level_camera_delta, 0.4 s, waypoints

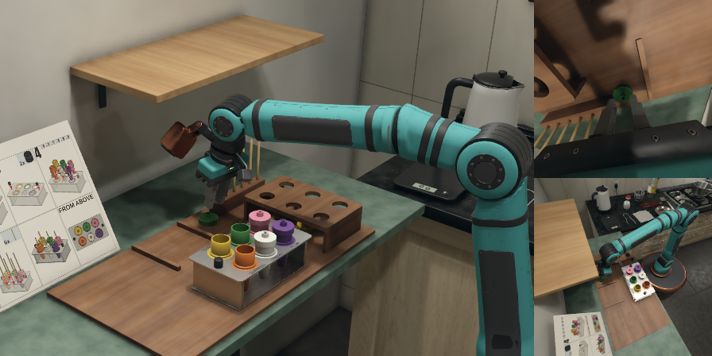R -79 917 1778, -17 97 18, -69 2 -73, 24. Camera 1885, 2 43 90, 100 -4 0

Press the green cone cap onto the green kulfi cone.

R491507512501508504500
